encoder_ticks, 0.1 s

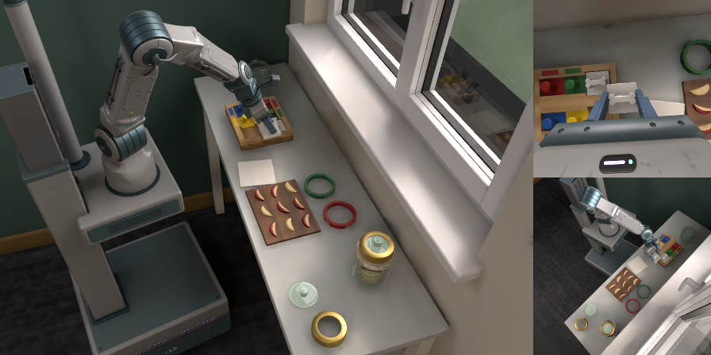R joints 69 23 72 133 112 -27 65, 499 -56 101, 43 -8 -90, -18 -98 0, 47. Torso joints 395. Base. Camera -58 -1118 1079, 32 63 -71, 89 -46 -1
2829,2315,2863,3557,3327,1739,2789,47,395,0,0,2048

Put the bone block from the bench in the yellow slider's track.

2797,2240,2873,3614,3313,1784,2889,41,395,0,0,2048
